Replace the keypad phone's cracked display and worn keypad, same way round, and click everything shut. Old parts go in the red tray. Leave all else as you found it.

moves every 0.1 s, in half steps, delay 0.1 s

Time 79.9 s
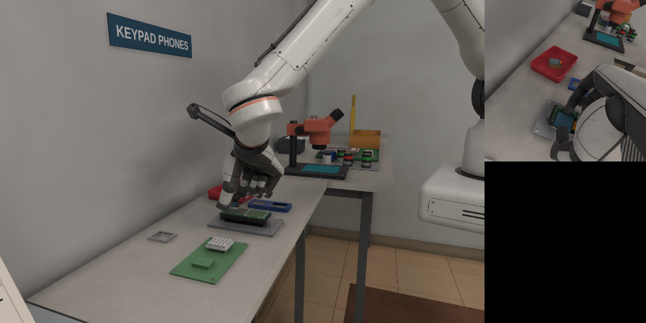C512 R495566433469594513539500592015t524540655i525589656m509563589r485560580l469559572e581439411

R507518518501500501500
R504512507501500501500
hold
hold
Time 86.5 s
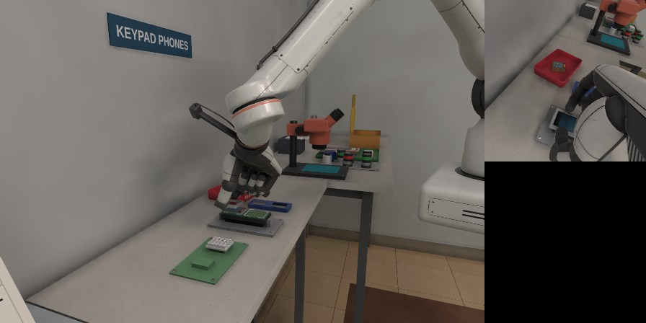C512 R494567435466593514538500592020t524538655i524594656m509564589r485561580l469559572e581439411

R510512504
hold
hold
hold
R501500501500498500500
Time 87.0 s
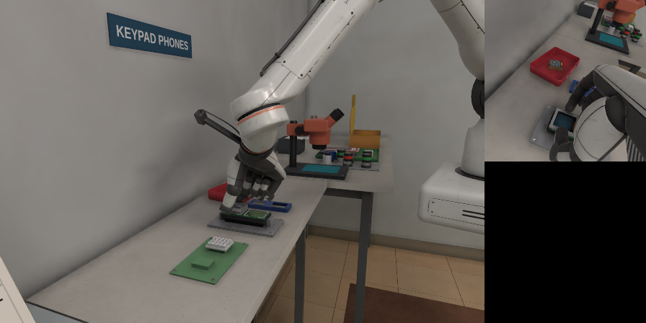C512 R495568435467593514539500592020t524538655i524594656m509564589r485561580l469559572e580439411

R501502501
R503502500
R503504500
R503506500
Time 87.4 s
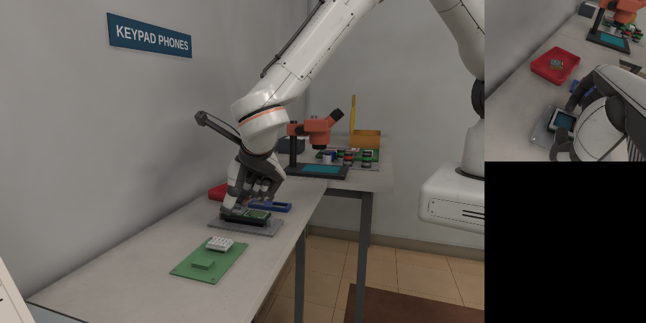C512 R495569435467593514538500593020t524538655i524594656m509564589r485561580l469559572e580440411

hold
hold
hold
R501504501
R501510501
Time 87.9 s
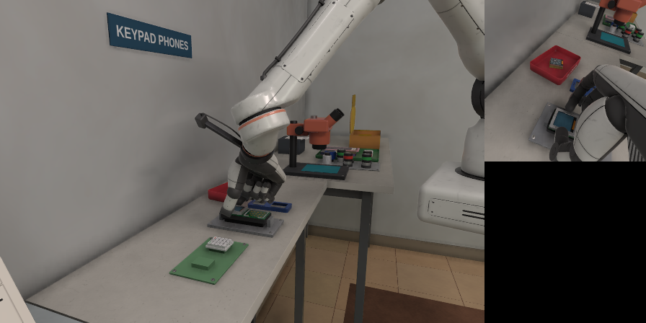C512 R495570435467593514538500593020t524538655i524594656m509564589r485561580l469559572e580440411

R501514501
R500518500
R500522500
R501524501
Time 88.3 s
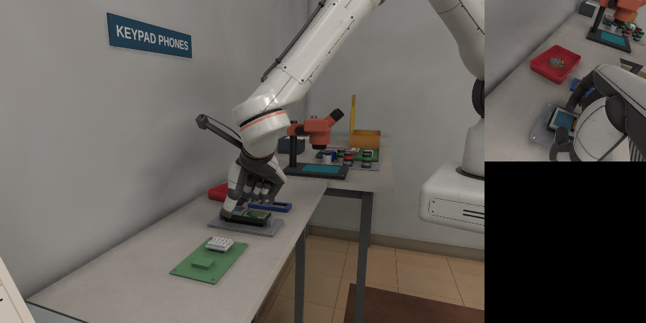C512 R495571435466593514538500593020t525538653i524595656m509564589r485561580l469559572e579441411

R501524501
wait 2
R501514501
R501504501
R501500501
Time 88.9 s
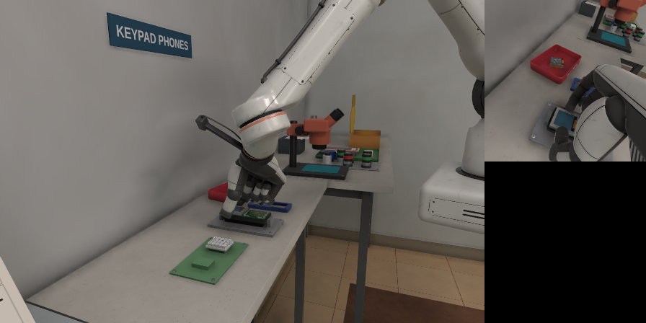C512 R495571435467593514538500593020t525538654i524594656m509564589r485561580l469559572e579441411

R501496501
R501494501
R501492501
hold
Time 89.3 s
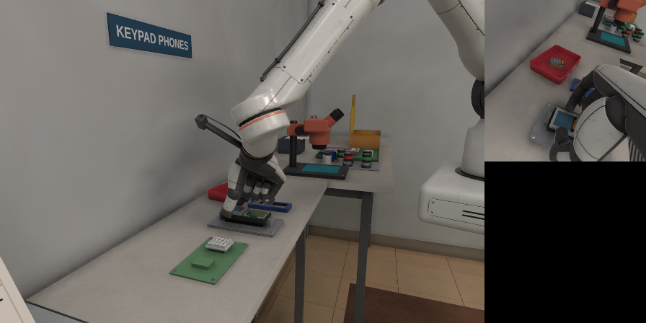C512 R495570435467593514538500592020t525538655i524594657m509564589r485561580l469559572e580440411

hold
R500496500t501512496i502488495
R500500500t500504499i501496499
Rt500499500i500501500
Rt500498500
Rt500497500i500503500
R503498500t500497500
R503484500t499496500i499506500m500499503r500499502l500499502
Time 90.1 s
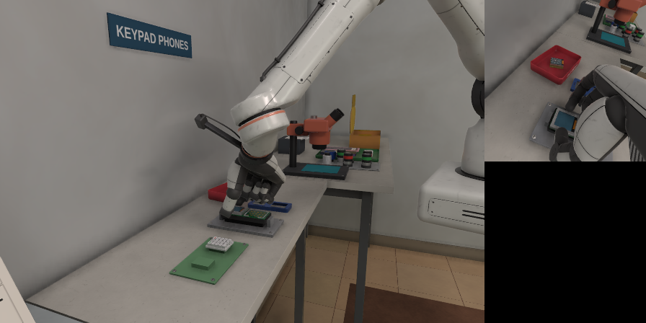C512 R495570435467593514538500593023t524536655i524596657m509564589r485561580l469559572e580440411

R503470494t500499500i500502500m500499508r500500505
R497468475m500499508r500498505l501497507
R491478452m500500509r500497509l501499504
R487490425499500499500t500501500m500499508r500498507l502497505
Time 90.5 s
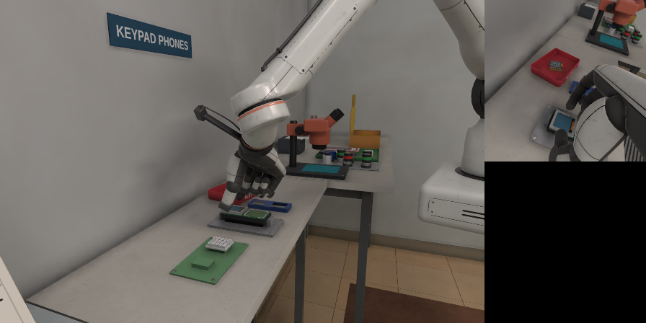C512 R494565431467593514538500593026t524534655i524599657m509563596r485559585l469557577e582439409

R484496408499500496500m499499507r500501505l501498504
R483500407r500500503l501498504
R484504417499500499500m500500502r500500503
R487510431497500500500r500499502l501501502
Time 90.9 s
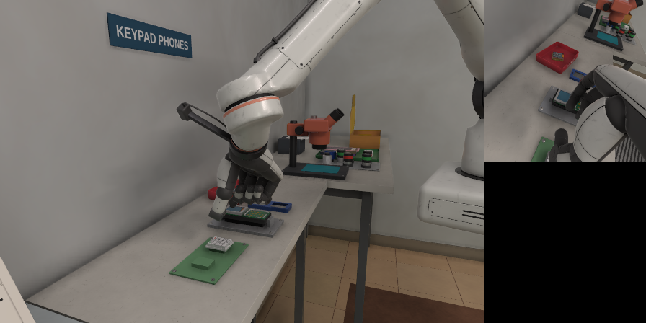C512 R491565412469594514538499592024t524535655i524598657m508562604r486558592l470554582e578445400

R491518446497500500500
R494524466l500501502
R497524483
R500516494
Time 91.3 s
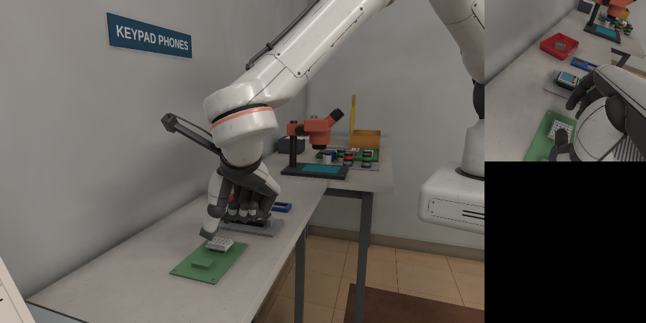C512 R489569402470594513539499592024t524535655i524598657m509562605r486558593l470555584e575451396

hold
R501498501499500499500
hold
R501498501
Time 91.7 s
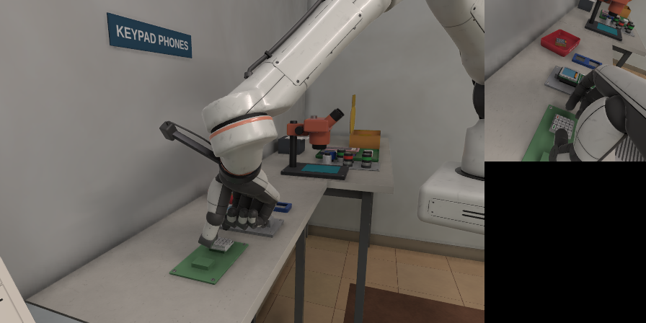C512 R488571401470595513539500592024t524535655i524598657m509562605r486558593l469555585e575451396

R503500500
R500508500
R500518500
R500520500
